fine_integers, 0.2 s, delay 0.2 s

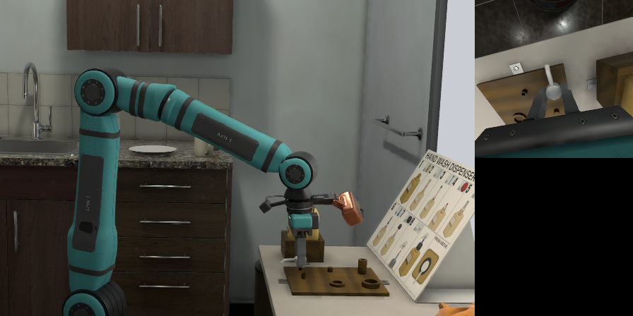R 492 -363 40, 6 -1 -100, 39 92 2, 27. Camera -359 -1790 549, 42 89 -16, 91 -42 3
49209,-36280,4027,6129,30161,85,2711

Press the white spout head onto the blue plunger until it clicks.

49803,-35338,10673,6298,30275,111,1494
